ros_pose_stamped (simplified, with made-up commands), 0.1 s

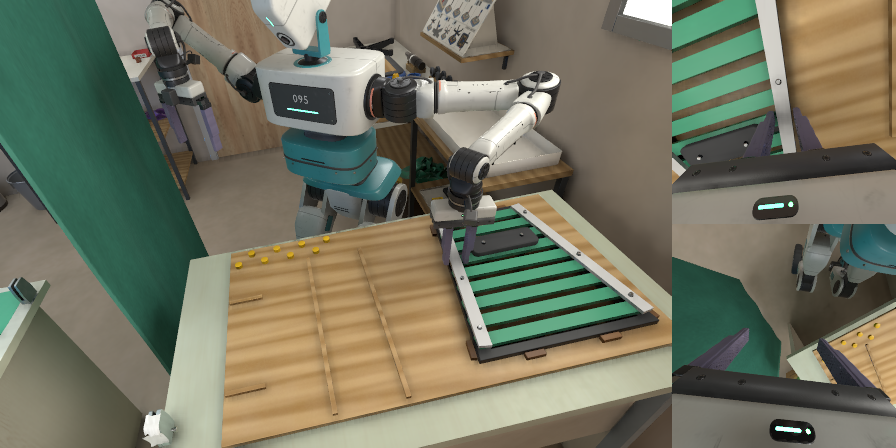R 311 -250 266, 0 0 -100, 0 100 0, 128. L 253 467 50, 0 0 -100, 50 -87 0, 35. Base. Camera 929 592 724, -64 -43 -64, -49 87 -10
right_pose: {position: {x: 0.3106, y: -0.2495, z: 0.2660}, orientation: {x: 0.000, y: 1.000, z: 0.001, w: 0.000}}
right_gripper: {position: 0.1280}
left_pose: {position: {x: 0.2530, y: 0.4666, z: 0.0499}, orientation: {x: -0.966, y: -0.259, z: 0.000, w: 0.001}}
left_gripper: {position: 0.0350}
base: {forward: 0.0000, left: 0.0000, turn_left: 0.000}

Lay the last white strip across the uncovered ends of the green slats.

left_pose: {position: {x: 0.2530, y: 0.4666, z: 0.0584}, orientation: {x: -0.966, y: -0.259, z: 0.000, w: 0.001}}
left_gripper: {position: 0.0400}
base: {forward: 0.0000, left: 0.0001, turn_left: 0.000}
